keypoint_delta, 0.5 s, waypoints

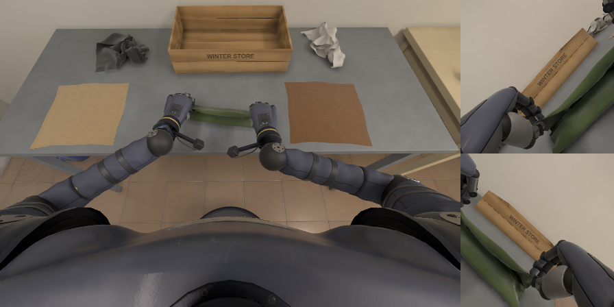R 84 519 376, 1 81 59, -12 -58 81, 0, tips 15 44 122, 21 55 125, 4 52 124, -13 50 121, -27 52 109. L -147 532 419, 1 80 60, -28 58 -77, 0, tips 16 -42 121, 21 -56 124, 4 -56 124, -13 -53 121, -28 -56 109. Base. Head 0 66. Camera 597, 0 91 41, 100 0 0

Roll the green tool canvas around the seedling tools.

R497531473500492513499490512t501505498i500495498m500500500r500501500l500499500 L498520476499488516499485514t500498499i500502500m500500500r500500500l500499500 B500500500
